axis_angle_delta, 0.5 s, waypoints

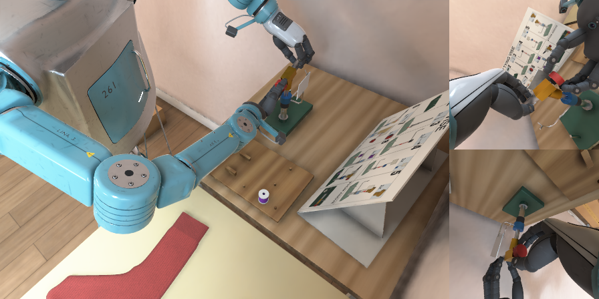R 514 147 957, 35 89 29, -30 40 -87, 32, tips 16 23 124, 24 70 126, 7 70 126. L 544 220 990, 33 21 -92, -87 44 -21, 12, tips 15 -32 124, 23 -59 126, 7 -58 126. Base. Camera 607 -470 1507, -24 56 -79, 95 31 -7

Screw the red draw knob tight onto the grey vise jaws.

right position: 0.1 -0.1 0.0; rotation: -0.36 -0.89 -0.30 68.8; gripper: 3.2; thumb: 0.0 0.0 0.0; index: 0.0 0.0 0.0; middle: 0.0 0.0 0.0
left position: 0.0 0.0 0.0; gripper: 0.0; thumb: 0.2 -1.7 -0.6; index: -0.2 1.1 -0.4; middle: -0.1 0.7 -0.3
